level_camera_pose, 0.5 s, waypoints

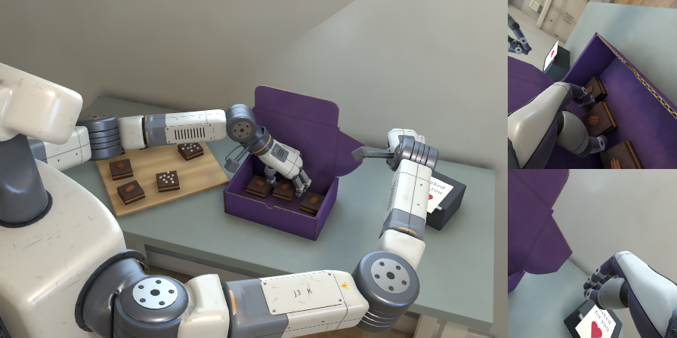R 308 851 996, 6 94 34, 13 -34 93, 0, tips 15 42 124, 21 53 126, 4 52 125, -13 51 121, -28 53 109. L 73 976 1051, 11 97 23, -91 0 41, 47, tips 15 -15 124, 24 -77 125, 6 -77 125, -10 -41 63, -21 -39 56. Camera 1835, -1 66 75, 100 1 0
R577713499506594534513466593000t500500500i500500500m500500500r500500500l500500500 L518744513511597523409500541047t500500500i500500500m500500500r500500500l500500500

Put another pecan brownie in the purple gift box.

Rt500504499i500497498m500499500 L518748513511597524409500541050t500502500i500498500m500498500
